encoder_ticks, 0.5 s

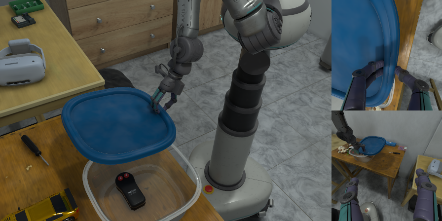R joints 146 65 52 137 -50 -20 69, 278 -61 346, 33 85 -41, 94 -33 6, 83, tips 0 -50 96, 8 49 97, -8 49 97. L joints 141 -7 -42 143 -55 26 76, 234 343 166, 29 29 -91, -65 -64 -41, 14, tips 0 17 95, 8 -9 97, -8 -9 97. Torso joints 302. Camera 92 963 760, 14 -71 -69, -97 -23 3
3710,2790,2641,3605,1482,1817,2838,83,0,-50,96,8,49,97,-8,49,97,3658,1966,1574,3675,1423,2347,2912,14,0,17,95,8,-9,97,-8,-9,97,302

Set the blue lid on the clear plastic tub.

3710,2790,2641,3605,1482,1816,2838,83,0,-50,96,8,49,97,-8,49,97,3627,2181,1374,3623,1319,2443,2758,0,0,-3,86,8,8,88,-8,8,88,302
